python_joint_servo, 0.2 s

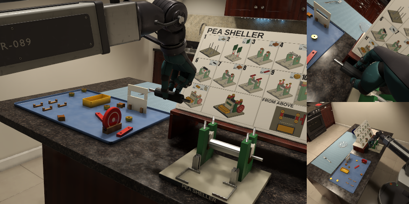R joints 9 101 56 14 -74 -19, 648 -32 179, -13 5 -99, 97 20 -12, 20, tips 15 30 122, 24 65 123, 6 65 123, -8 29 70, -16 29 62. Torso joints 702. Base. Camera 89 -548 381, 67 69 -29, 73 -68 7
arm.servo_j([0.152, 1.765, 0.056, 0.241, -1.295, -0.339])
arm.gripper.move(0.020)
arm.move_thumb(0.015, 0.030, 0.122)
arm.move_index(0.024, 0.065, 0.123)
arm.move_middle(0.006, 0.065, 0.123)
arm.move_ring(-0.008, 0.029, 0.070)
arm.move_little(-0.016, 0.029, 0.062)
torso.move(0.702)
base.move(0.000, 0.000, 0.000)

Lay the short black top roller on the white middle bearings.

arm.servo_j([0.248, 1.761, 0.073, 0.292, -1.282, -0.440])
arm.gripper.move(0.005)
arm.move_thumb(0.018, 0.059, 0.108)
arm.move_index(0.022, 0.047, 0.118)
arm.move_middle(0.005, 0.050, 0.116)
arm.move_ring(-0.009, 0.029, 0.068)
arm.move_little(-0.016, 0.030, 0.064)
base.move(0.000, 0.000, 0.001)
